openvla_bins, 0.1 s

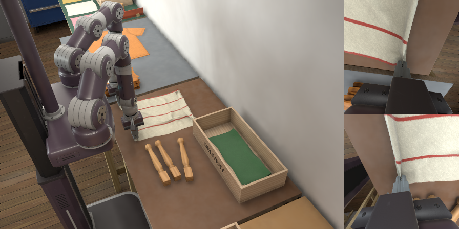R -178 101 1564, 6 74 66, 93 -29 24, 3. L -284 -66 1763, 6 75 66, -93 29 -24, 2. Base. Camera 1923, -6 -75 -66

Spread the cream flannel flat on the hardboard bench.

127 129 129 128 128 128 0 127 129 128 128 128 128 0 128 128 128
